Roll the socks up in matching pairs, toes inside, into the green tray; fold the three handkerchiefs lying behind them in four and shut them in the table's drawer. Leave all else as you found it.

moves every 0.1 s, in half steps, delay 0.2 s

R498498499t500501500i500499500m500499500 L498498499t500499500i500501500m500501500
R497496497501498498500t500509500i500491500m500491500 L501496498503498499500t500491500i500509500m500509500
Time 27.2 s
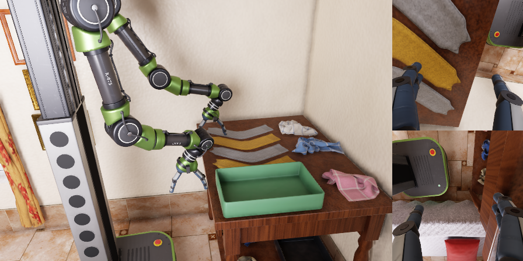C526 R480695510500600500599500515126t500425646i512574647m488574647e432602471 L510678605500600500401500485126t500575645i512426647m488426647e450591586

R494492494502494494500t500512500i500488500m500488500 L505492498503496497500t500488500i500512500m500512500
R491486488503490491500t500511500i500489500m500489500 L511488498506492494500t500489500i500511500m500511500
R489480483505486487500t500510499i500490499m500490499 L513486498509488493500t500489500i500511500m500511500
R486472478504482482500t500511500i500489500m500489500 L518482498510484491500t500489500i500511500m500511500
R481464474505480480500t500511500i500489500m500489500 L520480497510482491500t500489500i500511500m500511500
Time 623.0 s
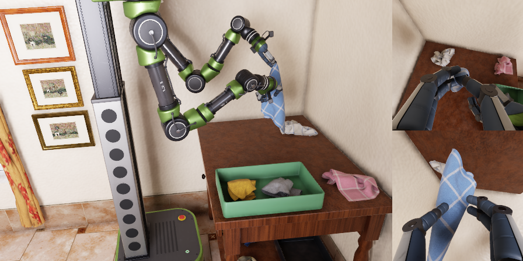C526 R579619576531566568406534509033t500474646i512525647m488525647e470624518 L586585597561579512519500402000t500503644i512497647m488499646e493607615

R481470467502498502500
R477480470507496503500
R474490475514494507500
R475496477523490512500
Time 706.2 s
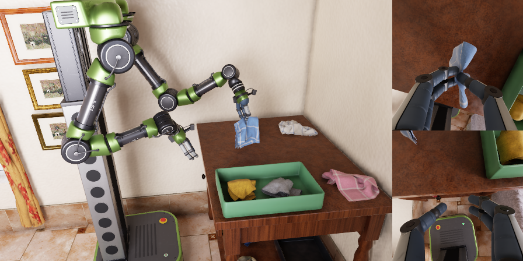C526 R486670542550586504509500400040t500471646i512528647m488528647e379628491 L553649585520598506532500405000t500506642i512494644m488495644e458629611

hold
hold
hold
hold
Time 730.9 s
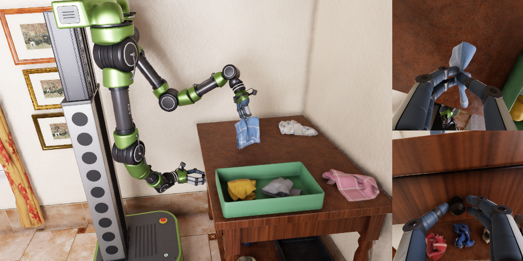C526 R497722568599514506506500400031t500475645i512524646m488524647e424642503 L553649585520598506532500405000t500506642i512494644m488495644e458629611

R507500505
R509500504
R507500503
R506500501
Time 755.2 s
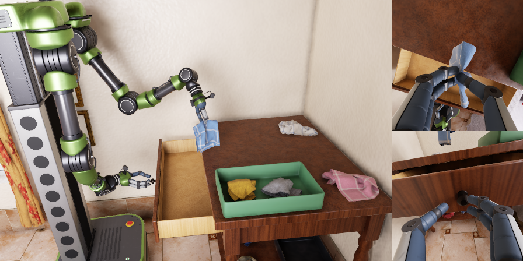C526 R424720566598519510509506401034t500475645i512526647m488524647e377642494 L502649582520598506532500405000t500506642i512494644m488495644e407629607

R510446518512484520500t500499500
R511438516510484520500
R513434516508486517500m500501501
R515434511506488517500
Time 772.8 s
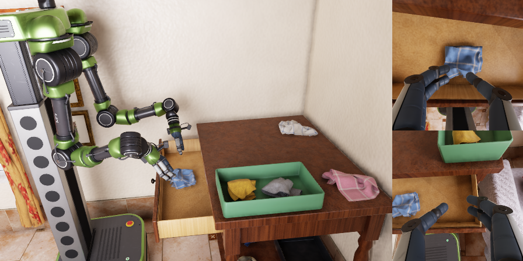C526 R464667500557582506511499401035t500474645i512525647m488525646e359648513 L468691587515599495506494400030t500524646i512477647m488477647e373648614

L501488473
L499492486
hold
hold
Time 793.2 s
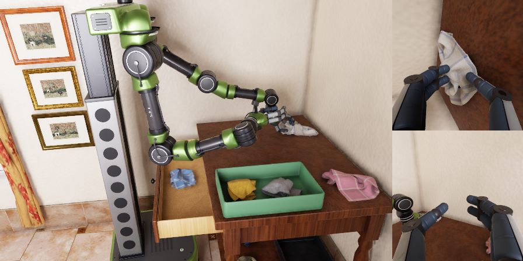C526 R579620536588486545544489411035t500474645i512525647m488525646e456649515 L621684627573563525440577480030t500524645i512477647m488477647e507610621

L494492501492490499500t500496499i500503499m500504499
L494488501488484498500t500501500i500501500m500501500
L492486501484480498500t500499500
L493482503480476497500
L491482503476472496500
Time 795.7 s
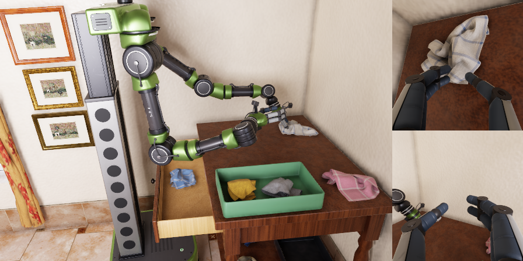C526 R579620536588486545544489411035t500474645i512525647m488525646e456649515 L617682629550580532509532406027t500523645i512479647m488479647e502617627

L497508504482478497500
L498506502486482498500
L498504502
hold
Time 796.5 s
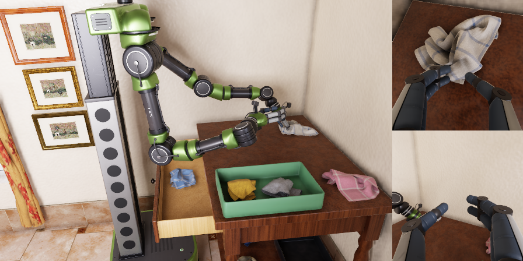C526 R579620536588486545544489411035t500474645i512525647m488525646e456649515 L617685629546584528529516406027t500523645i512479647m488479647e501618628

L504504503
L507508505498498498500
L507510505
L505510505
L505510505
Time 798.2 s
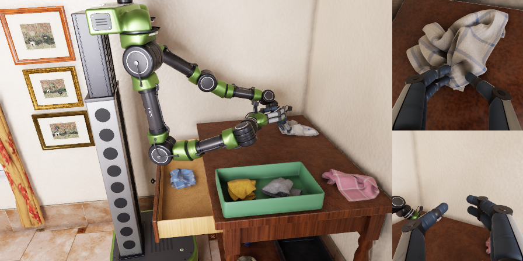C526 R579620536588486545544489411035t500474645i512525647m488525646e456649515 L619690631546584528530516406027t500523645i512479647m488479647e507611629

L496504499
L496504499
L496506501
Lt500500501m500501500
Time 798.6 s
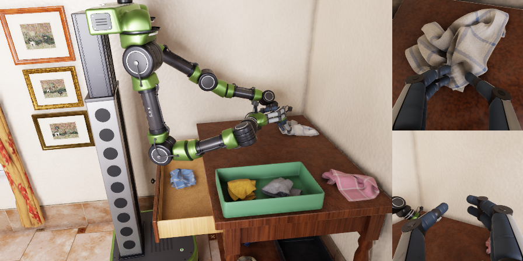C526 R579620536588486545544489411035t500474645i512525647m488525646e456649515 L620691631546584528530515406026t500522645i512479647m488479647e508610629

L496498501m500501500
hold
Lt500501501
hold
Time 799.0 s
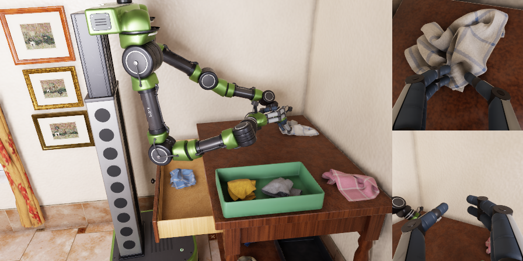C526 R579620536588486545544489411035t500474645i512525647m488525646e456649515 L620691630546584528530515406025t500521645i512479647m488479647e509608629

Lt500502501
hold
Li500501500
Lt500501500
L496502501
hold
Lt500498500i500501500m500502500
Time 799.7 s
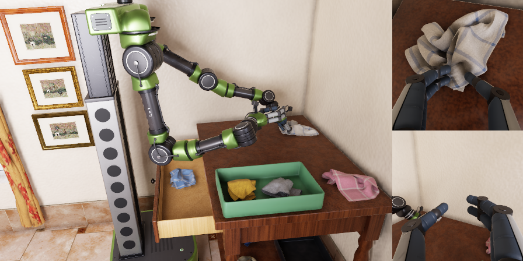C526 R579620536588486545544489411035t500474645i512525647m488525646e456649515 L620691631546584528530515406025t500521646i512480646m488479647e508609629

Lt500491497i500506498m500507498
L495502503t500485494i500511496m500511496
Lt500485494i500512496m500512496
L496500501t500492497i500507498m500508498
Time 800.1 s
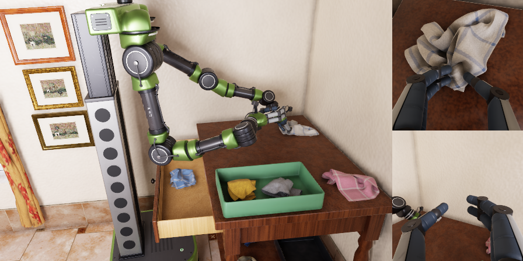C526 R579620536588486545544489411035t500474645i512525647m488525646e456649515 L620691631546584528530515406017t500517644i512483646m488482646e508609629

Lt500500502i500501501m500502501
L496500499t500504503i500498502m500499502
Lt500505503i500497502m500498502
L496502501t500504502
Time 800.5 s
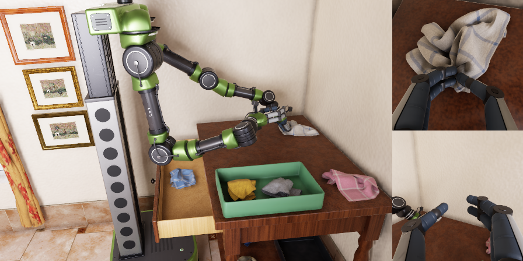C526 R579620536588486545544489411035t500474645i512525647m488525646e456649515 L620691631546584528530516406000t500507641i512490644m488490644e509608629

L496502501t500503502i500498501m500498502
Lt500503502i500498501m500497502
hold
hold
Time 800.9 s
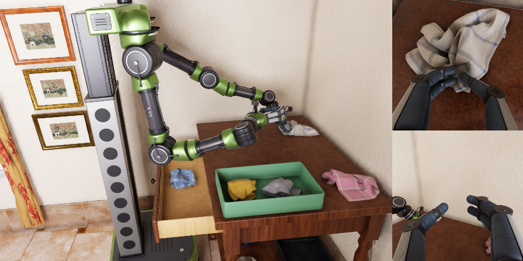C526 R579620536588486545544489411035t500474645i512525647m488525646e456649515 L620691631546584528530516406006t500512644i512488645m488489644e510607629

Lt500502501i500498501m500496502
Lt500503501i500497501m500495502
Lt500504501
Lt500504500m500494502
Lt500504500m500494502
L494504501t500502500i500501500m500495502
Lt500498500m500498502
Lt500493498i500506498m500502500
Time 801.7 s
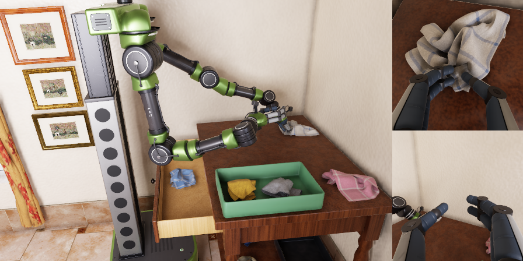C526 R579620536588486545544489411035t500474645i512525647m488525646e456649515 L620691631546584528530516406013t500516645i512484647m488487645e510607629

Lt500487495i500509496m500507498
Lt500482491i500514494m500512495
Lt500483491i500514494m500514494
Lt500483490i500515493m500517493
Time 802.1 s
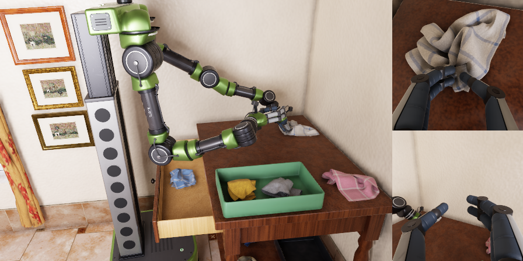C526 R579620536588486545544489411035t500474645i512525647m488525646e456649515 L620691631546584529530516406004t500510643i512489645m488488645e510606629

Li500513494m500517493
Lt500483490i500513494m500519492
Lt500483490
Li500513493m500520491
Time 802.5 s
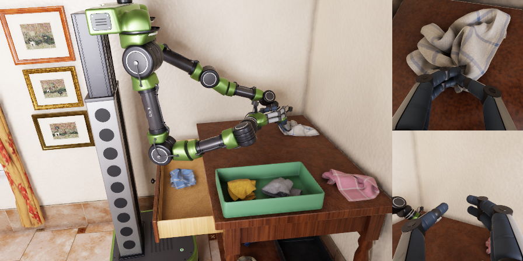C526 R579620536588486545544489411035t500474645i512525647m488525646e456649515 L620691631546584529530516406000t500501639i512498642m488491644e510606629

hold
hold
Li500514493
hold
Lt500484490
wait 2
L496494499
L494488499
L492478501t500483490m500520490
L488466500m500520490
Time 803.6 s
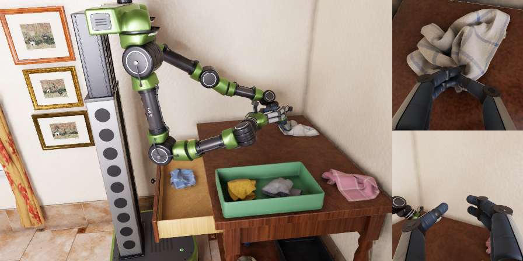C526 R579620536588486545544489411035t500474645i512525647m488525646e456649515 L620691631546584529530516406000t500500639i512498642m488492645e510606629

L486458500
L484456498i500514492m500521489
L482458495
L482460495i500515492
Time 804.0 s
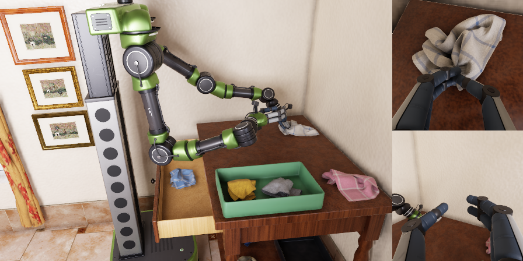C526 R579620536588486545544489411035t500474645i512525647m488525646e456649515 L619687631546584528530515406000t500500639i512498642m488492645e505614629

L481460493
L479460493t500483489
L475460490
L475462490
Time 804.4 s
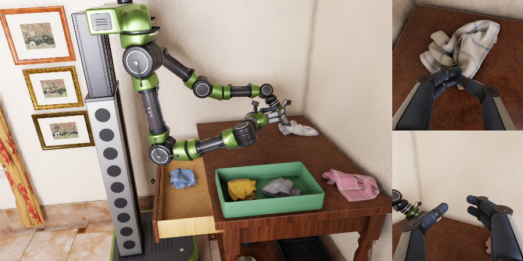C526 R579620536588486545544489411035t500474645i512525647m488525646e456649515 L617680630546584528530515406000t500500639i512498643m488492645e500619628

L475468490m500521489
L479474493
L485484494
hold
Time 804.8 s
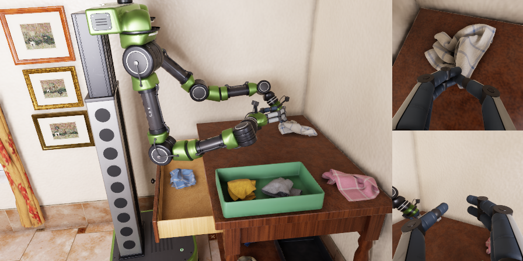C526 R579620536588486545544489411035t500474645i512525647m488525646e456649515 L613675628546584528530515406000t500500639i512499642m488492645e496623628

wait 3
L498498502
hold
R498500502 L498492502
R497502504500498500500 L496482501498502500500
R497506506500498502500 L496468499496504499500
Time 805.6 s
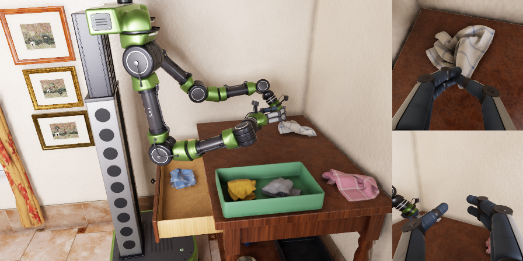C526 R579620536588486545544489411035t500474645i512525647m488525646e456649515 L612674628546584528530515406000t500500639i512499642m488492645e494625627

R497508510500496502500 L494454499494504497500
R496510512499496504500 L492440499494506497500
R498514514501494504500 L488430496492506497500
R498516514501494504500 L485422494492508497500
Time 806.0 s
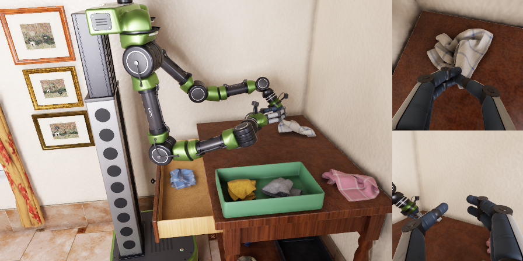C526 R579621537588487546545489411035t500474645i512525647m488525646e456649515 L612670628547584526528514405000t500500639i512499642m488492645e494625628

R498518516501492504500 L483416491490508497500
R498520516499492506500 L481414491490508497500
R495520518499492506500 L479414491490508497500
R497520518499492506500 L477416489488508496500
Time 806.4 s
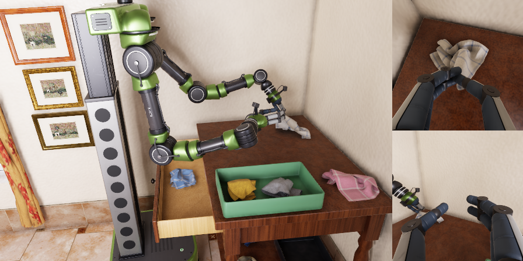C526 R579623539587488549548490413035t500474645i512525647m488525646e457649515 L610659627549584521525510404000t500500639i512499642m488492645e493626629

R497520518501492506500 L475420488488508496500
R498518516501492506500 L474422486488508496500
R498518516501492506500 L472424484490510497500
R498518516501492504500 L470424481490510497500
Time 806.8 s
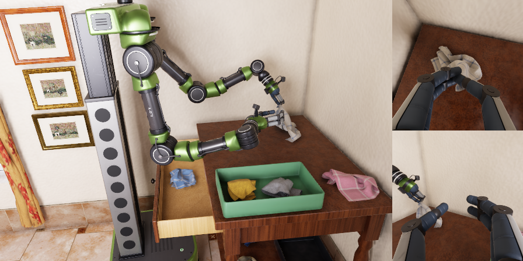C526 R579627542585491553552492415035t500474645i512525647m488525646e458649515 L607646625552584514521504402000t500500639i512499642m488492645e493626630

R497520518499492504500 L467426479488510496500
R497520518499492504500 L465428479488510496500
R495518518499492506500 L461428476488510496500
R495520518501492506500 L457430473488508496500
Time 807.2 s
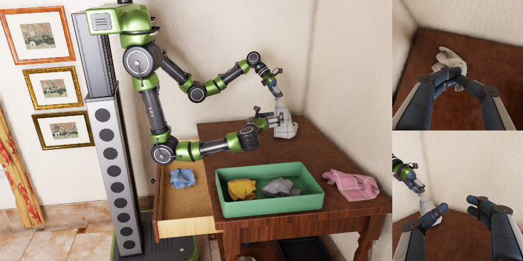C526 R579630544583493556556494417035t500474645i512525647m488525646e459649515 L603635622554584507516498401000t500500639i512499642m488492645e493626630

R496518516501492506500 L454432469488508496500
R498520516501492506500 L451434464488508496500
R498520516501492506500 L449434464488510496500
R497520518499492506500 L447436462488510496500
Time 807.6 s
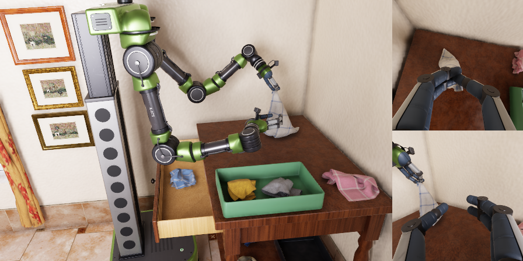C526 R578633547580496560559496420035t500474645i512525647m488525646e460649515 L597624618556583499511491401000t500500639i512499642m488492645e492627630

R497518518499492504500 L447440462488510496500
R498516516499494504500 L447446462490510497500
R498514514501494504500 L451452462490508497500
R498512512 L456458467492506497500
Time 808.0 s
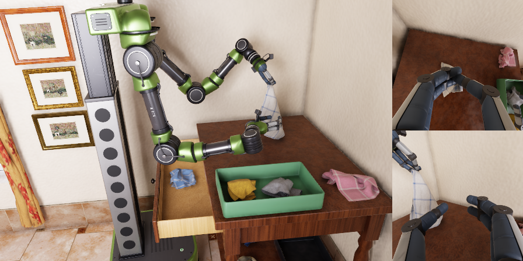C526 R578637549578498563563498422035t500474645i512525647m488525646e461648515 L590614612557581491506485401000t500500639i512499642m488492645e491628630

R499510510499496504500 L463466474494506497500
R497508508500496502500 L472476482
R497504504
L491492495498502500500
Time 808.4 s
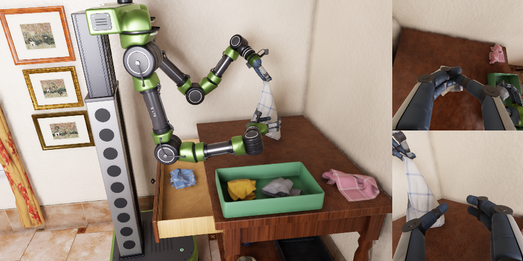C526 R578639551576499565565499424035t500474645i512525647m488525646e462648515 L583607606558580486502481402000t500500639i512499642m488492645e490628629

hold
hold
hold
hold
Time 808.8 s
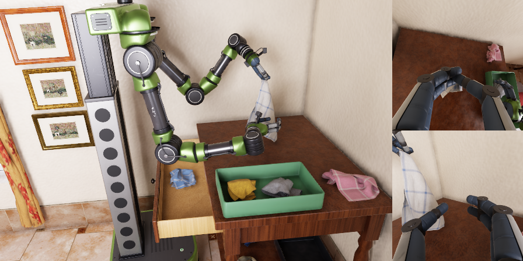C526 R578640552575500566566500425035t500474645i512525647m488525646e462648515 L581606605558580484501480402000t500500639i512499642m488492645e490629629

hold
R498494500 L498494502
R498482502e502482500 L498482502e500482500
R498462502e502464500 L498462502e500464500
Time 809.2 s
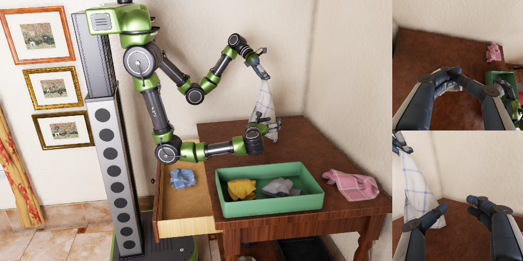C526 R578640552575500566566500425035t500474645i512525647m488525646e462648515 L581606605558580484500480402000t500500639i512499642m488492645e490628629

R498442502e502448500 L498444500e502446500
R496430499e502442500 L496430499e506438501
R496430499e502442500 L496430499e506436501
R498434500e502442500 L498434500e504438501
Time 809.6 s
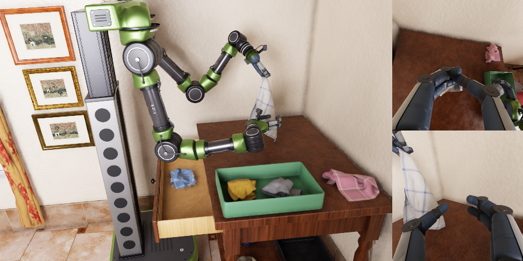C526 R578635552575500566566500425035t500474645i512525647m488525646e462644515 L581601605558579484501480402000t500500639i512499642m488492645e490624629

R498444500e502442500 L498444502e500442500
R500458500e502446500 L498458502e492452499
hold
hold
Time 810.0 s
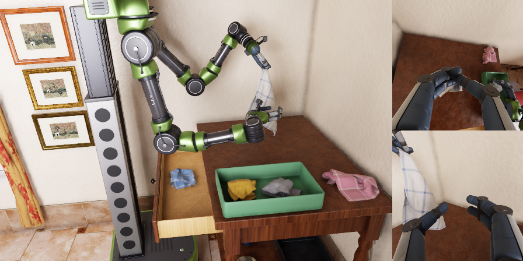C526 R578625552575500566566500425035t500474645i512525647m488525646e462635515 L581591605559579484500480402000t500500639i512499642m488492645e491615629

hold
hold
hold
hold
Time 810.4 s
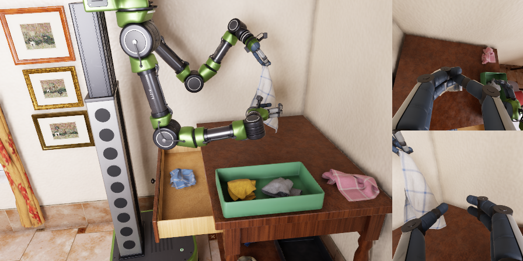C526 R578622552575500566566500425035t500474645i512525647m488525646e462631515 L581588605559579484501480402000t500500639i512499642m488492645e490611629

B496500500
R496498501 B485500500
B469500500
B456500500
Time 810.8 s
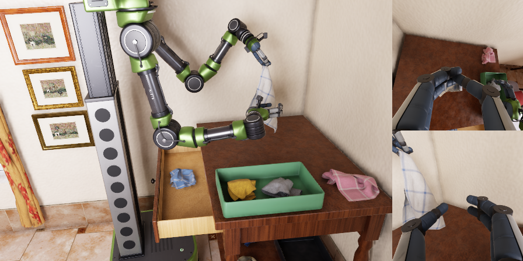C526 R578622552575500566566500425035t500474645i512525647m488525646e462631515 L581588605558580484501480402000t500500639i512499642m488492645e490611629

B451500500
B455500499
B468500499
B486500500
